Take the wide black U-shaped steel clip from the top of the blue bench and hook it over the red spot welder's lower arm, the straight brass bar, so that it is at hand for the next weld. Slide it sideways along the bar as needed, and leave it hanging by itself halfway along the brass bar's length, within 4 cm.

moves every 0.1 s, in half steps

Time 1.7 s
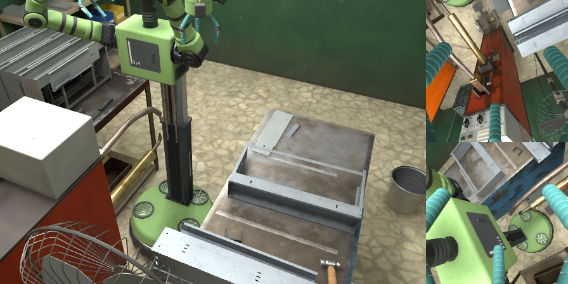C540 R405632586564566461444505417102e326649620 L493633534500600500591500460102e462612587

hold
R500506500 L500506500
R500520500e500520500 L500520500e498518501
R500538500e500538500 L500538500e498536501
R500550500e500550500 L500550500e500550500
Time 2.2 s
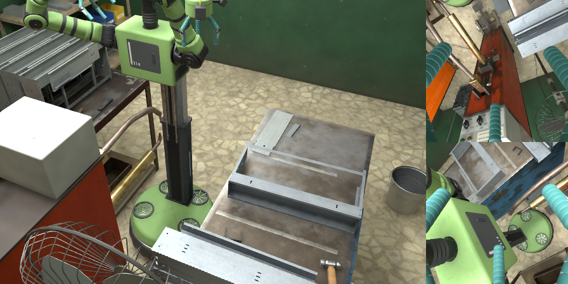C540 R405635586564566461444505417102e325651620 L493636535500600500591500460102e462614587

R499552498e500552500 L499552498e502554499
R499540498e503542500 L499540498e503546498
hold
hold
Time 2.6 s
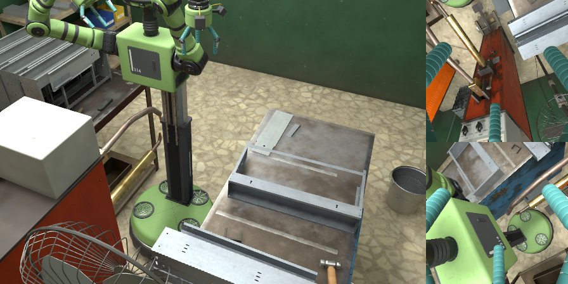C540 R405642586564566461444505417102e326659620 L492643534500600500591500459102e462621587

hold
R501502502 L501502502
hold
hold
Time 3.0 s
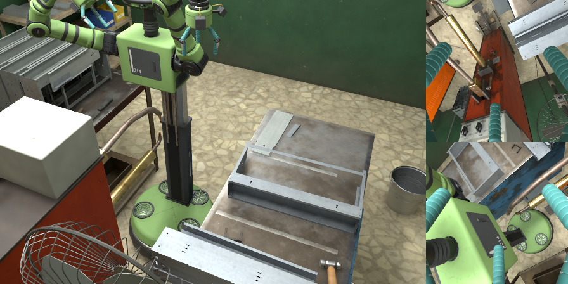C540 R405642586564566461444505417102e326659620 L493643535500600500591500460102e462622586

L520524480503516490460
L541548459507534482460
L564576436513554470460
L579592422518566464460e503516450
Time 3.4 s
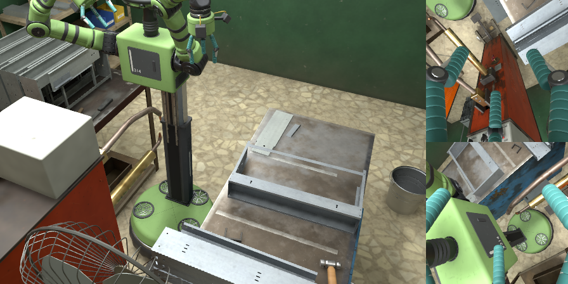C540 R405642587564566461444505417102e326659620 L498649530508600502584494447062e463623583

L588602414521572459466e503520445
L591606411525576456500e501526439
L594606412528576454500e498532434
L592606413532576453500e495538431
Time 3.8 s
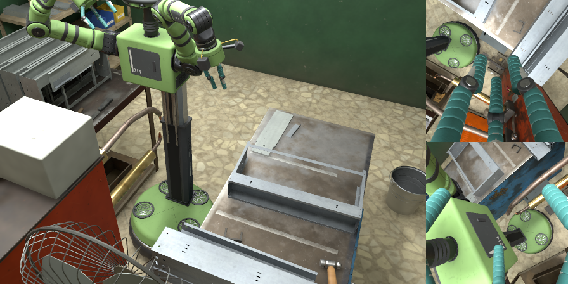C540 R405642586564566461444505417102e326659620 L512666516533594507554488417028e463627573

L592608413534576452500e494544429
L589610412537576452500e494550429
L588610414539576453500
L585610413539576453500
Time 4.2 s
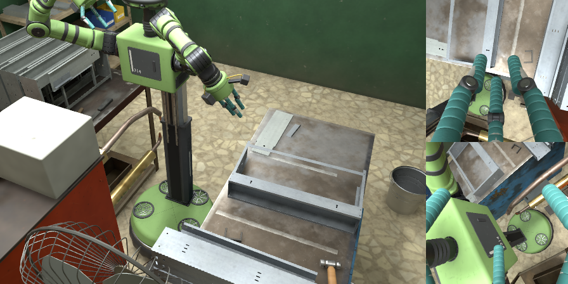C540 R405642586564566461444505417102e326659620 L527683502558581506513498401028e463634561

L580612417541578454500
L575612420543578455500
L570612424543578455500e493574438
L566610428545578456500
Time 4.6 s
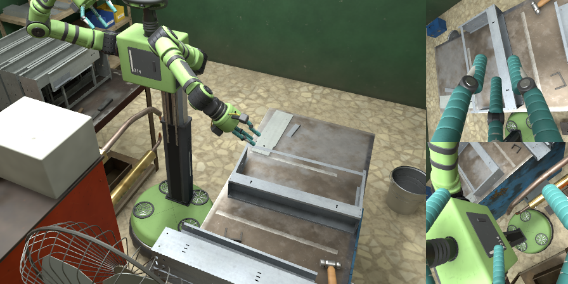C540 R405642586564566461444505417102e326659620 L539701489577563494474524406028e461646550

L560610434545578456500
L554610439547578457500
L546606445547576457500
L538604451550576457500
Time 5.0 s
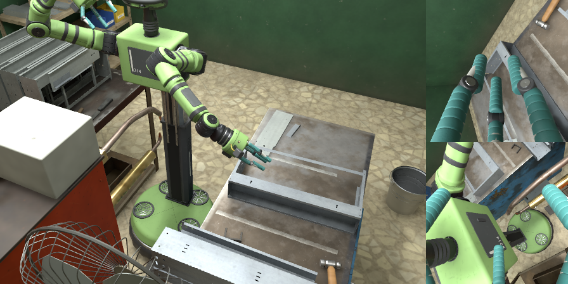C540 R405642586564566461444505417102e326659620 L549718478584548474449554434028e459661541

L530600457552574456500
L525596463552572456500
L517592470553568455500
L511586474553566455500
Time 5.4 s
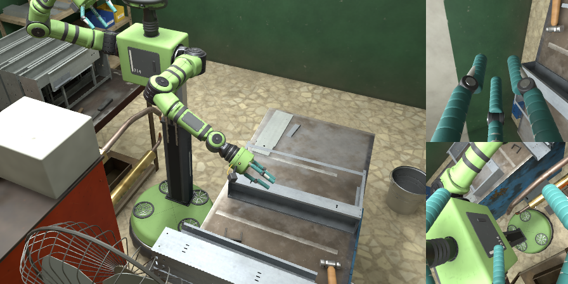C540 R405642586564566461444505417102e326659620 L554734472580538454447581475028e455687536

L506582478553562455500
L501580482554562452500
L498580487555562451500
L493580490557562447500
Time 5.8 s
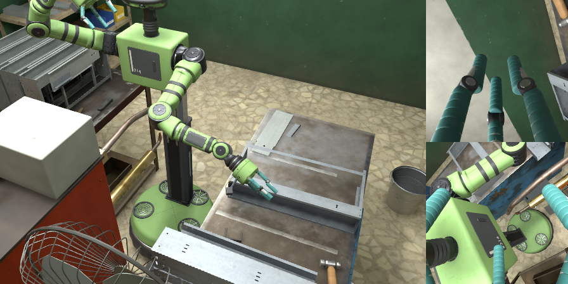C540 R405642586564566461444505417102e326659620 L555747469571534439469594517028e456718541

L491578494558560444500
L488576497558560441500
L486574498558558441500
L484572502557558439500
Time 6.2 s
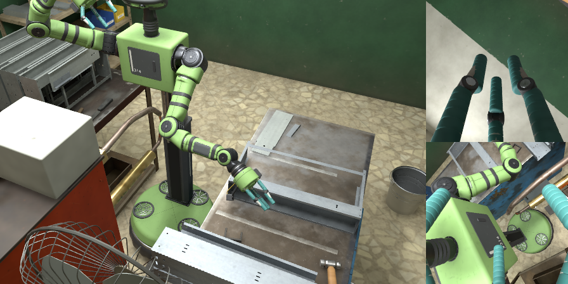C540 R405642586564566461444505417102e326659620 L554759468560536428510585551028e465742553

L484570505556556438500
L483568508557556437500
L482566509556556435500
L481564512556558435500
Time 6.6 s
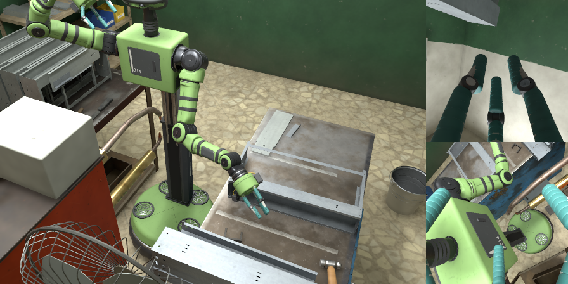C540 R405642586564566461444505417102e326659620 L551770469550540423554555564028e477755565

L480562513554558436500
L478560514554558436500
L478560514554558436500
L478558514554560436500
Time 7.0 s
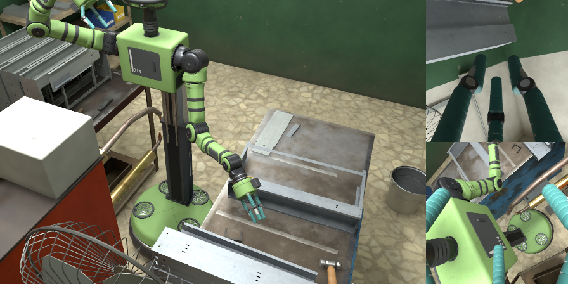C540 R405642586564566461444505417102e326659620 L548780471541547422585510551028e490761576

L478556514553562437500
L478554517553564440500
L478554517553564440500
L479554519552566443500
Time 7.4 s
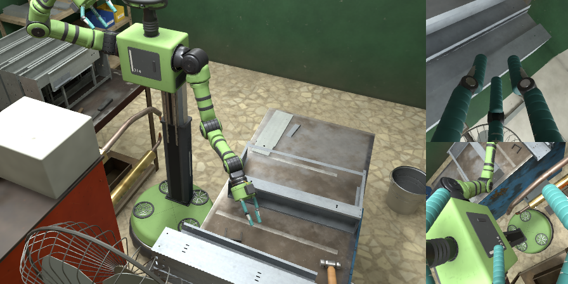C540 R405642586564566461444505417102e326659620 L545787473534556424594472521028e505761583

L478552517551568444500
L480552517552570446500
L479550519551572449500
L480550517551572451500
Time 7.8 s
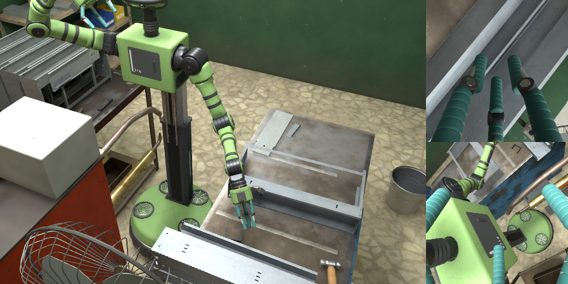C540 R405642586564566461444505417102e326659620 L541797476525569432576442469028e519756584

L480550517551574454500
L480548517550576457500
L483546518548576461500
L485544516546576465500e529458458
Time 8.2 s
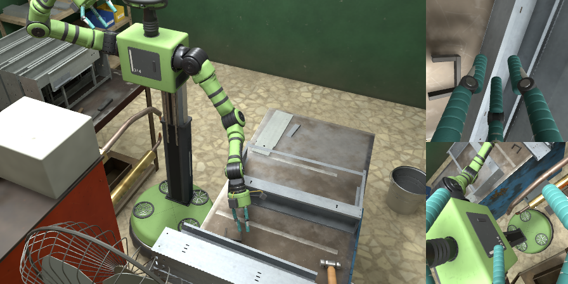C540 R405642586564566461444505417102e326659620 L537805479518581444539442428028e528748580

L486544515544574469500
L485542514542574473500
L487540512540570477500
L490538510538568481500
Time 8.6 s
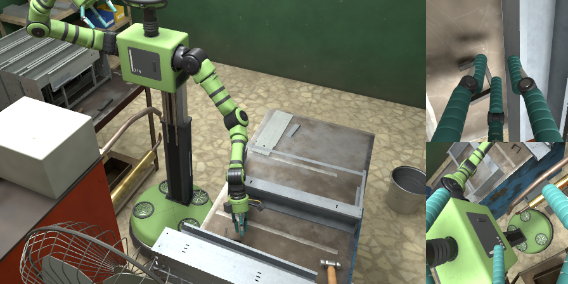C540 R405642586564566461444505417102e326659620 L535812481513590459496459409028e530743572

L492540509534564485500
L495538506530558487500
L496528505521540491500
L497514502512522496500
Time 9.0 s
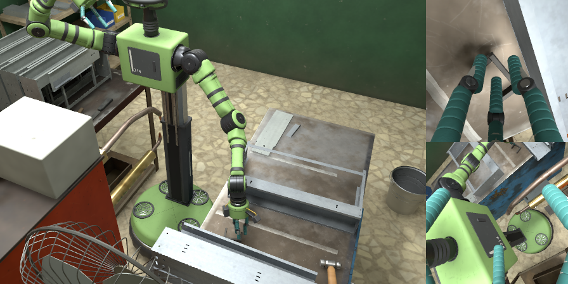C540 R405642586564566461444505417102e326659620 L534818482509596472464477410028e526740564

hold
hold
hold
L500500500
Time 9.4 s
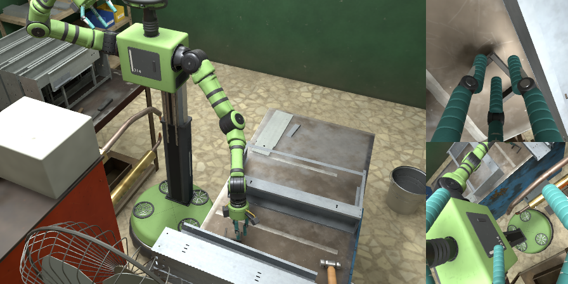C540 R405642586564566461444505417102e326659620 L534819482509596474460479411028e525740563

L500502500500502500500
L502506499
L503510500
L503512500500502500500
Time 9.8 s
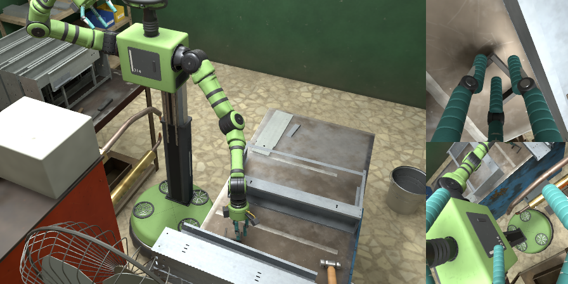C540 R405642586564566461444505417102e326659620 L534820482508596474459479411028e525740563

L503514500
L503514500499504498500
L503514500
L501514502
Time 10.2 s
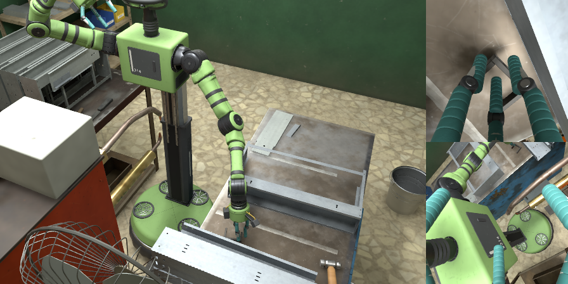C540 R405642586564566461444505417102e326659620 L534822482508596473458479412028e524740562

L500512500502502499500
L500514500
L500514500
L500514500500500500500
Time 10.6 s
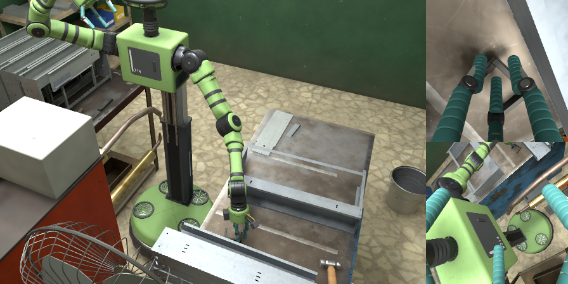C540 R405642586564566461444505417102e326659620 L534824482508596474457480412028e522740561

L500514500
L500514500
L500514500
L500516500
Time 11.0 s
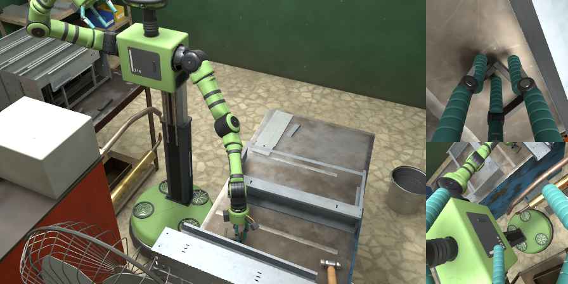C540 R405642586564566461444505417102e326659620 L534826482508596474457480412028e520741560

L500516500
L500514500
L500516500
L500500500
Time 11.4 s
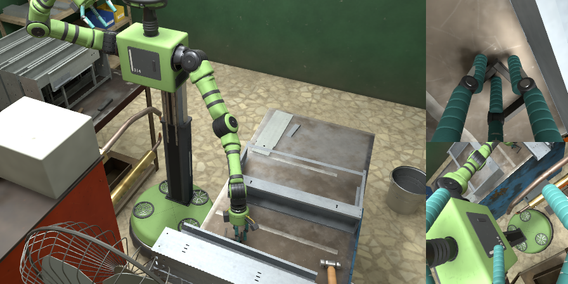C540 R405642587564566460444505417102e326659620 L534827483508596474457479412028e518741558

hold
hold
hold
hold
